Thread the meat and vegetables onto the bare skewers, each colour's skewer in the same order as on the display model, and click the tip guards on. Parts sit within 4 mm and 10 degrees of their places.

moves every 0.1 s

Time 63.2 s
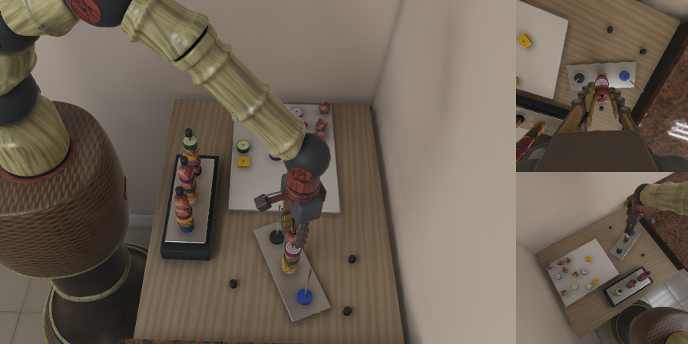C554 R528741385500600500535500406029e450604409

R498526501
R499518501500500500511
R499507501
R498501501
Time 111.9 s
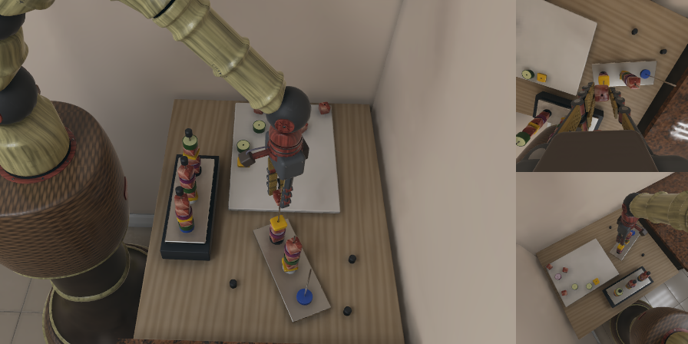C554 R520732405500600501536501407029e441594420

R497500498
hold
hold
R499498500
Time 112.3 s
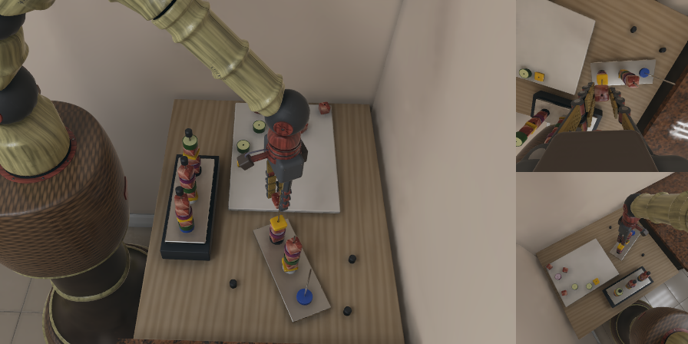C554 R519733404500600500536500407029e441594419

R499498500
R499498501
hold
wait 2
R499499501
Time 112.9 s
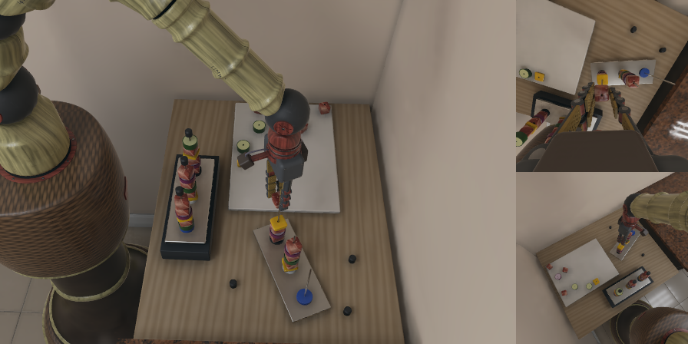C554 R519733405500600500536500407029e441594420

R499501501
R499505500
R499509500
R499514500
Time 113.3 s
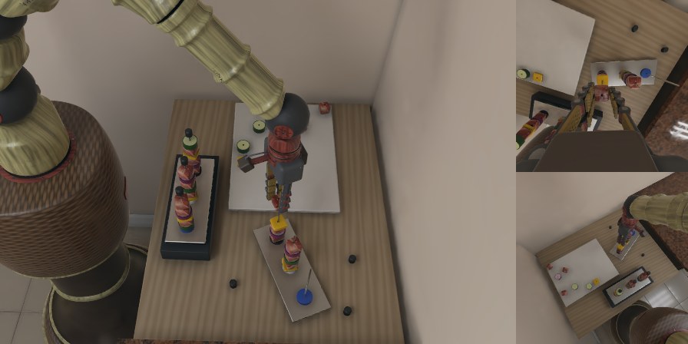C554 R519736405500600500536500407029e442596419

R499518500
R499528500
R499535500
R498533500
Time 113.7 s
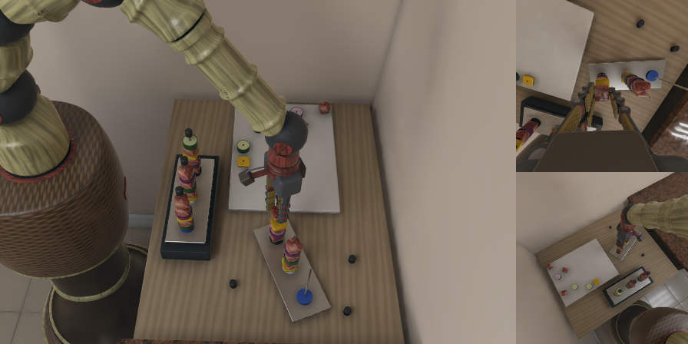C554 R520749405499600500536500407029e448602418

R498523500500500499511
R498510500
hold
hold
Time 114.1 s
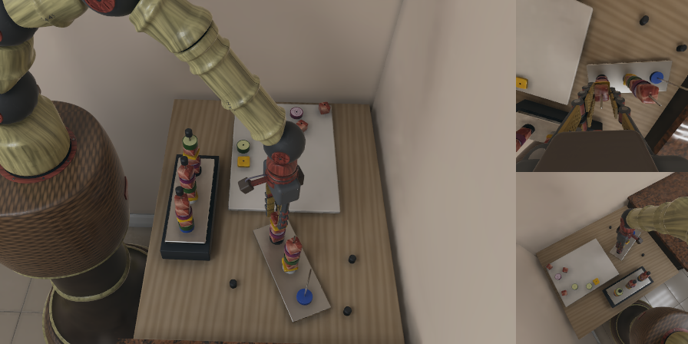C554 R519754405500600500536500407029e450605418

hold
hold
hold
R499498501
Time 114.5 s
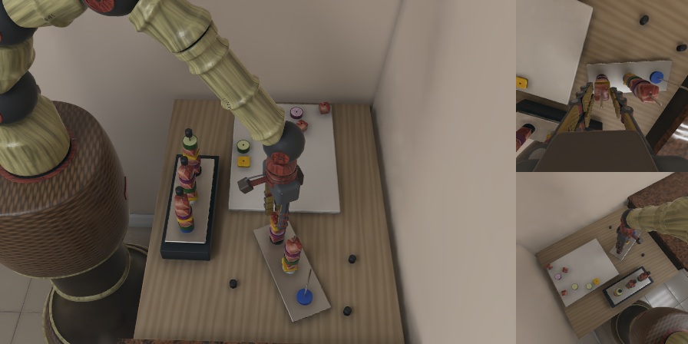C554 R519754405500600500536500407039e450605418

hold
hold
hold
hold
R499486500
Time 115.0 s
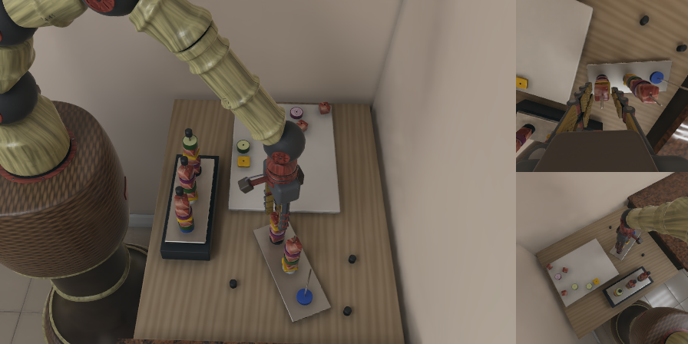C554 R519753405500600500536500407040e450605418

R499472500
R499457500
R497452503500500500509
R496452511500498500500
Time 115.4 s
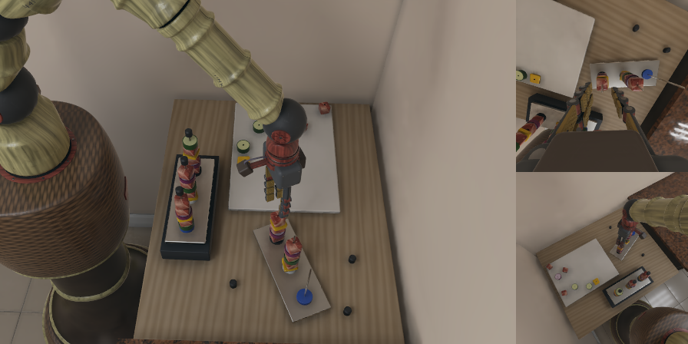C554 R519736405501600500536500407040e443597419

R492461522500496501500
R489484535500493501500
R487507544500491501500
R484521548500489501500
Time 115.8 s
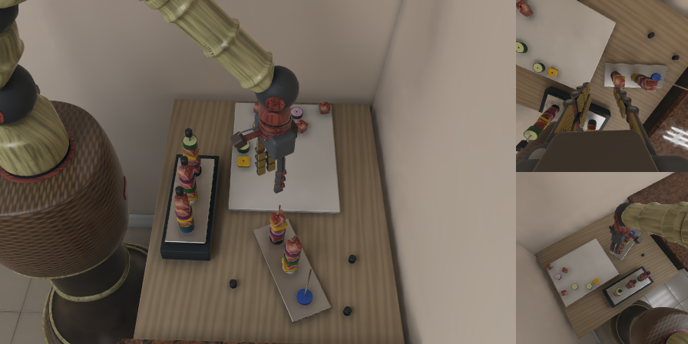C554 R515733420500600500546500411049e437592426

R485522547500489500500
R484523546500489500500
R485523545501489500500
R484524545501489500500
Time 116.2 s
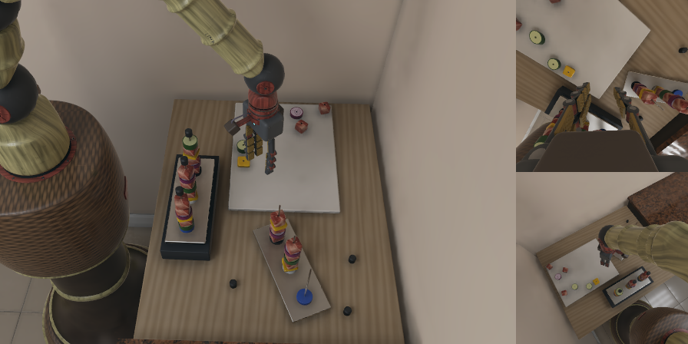C554 R509743440500600499560499420049e439594435

R485524545501489500500
R485524545501489500500
R485524545501489500500
R486524544501489499500
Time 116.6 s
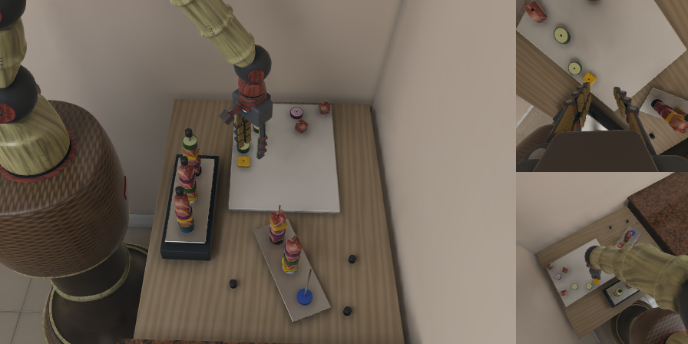C554 R503754459500600499572499430049e442599445

R486524543501490499500
R487522540501493500500
R488520535
R491517525501499500500
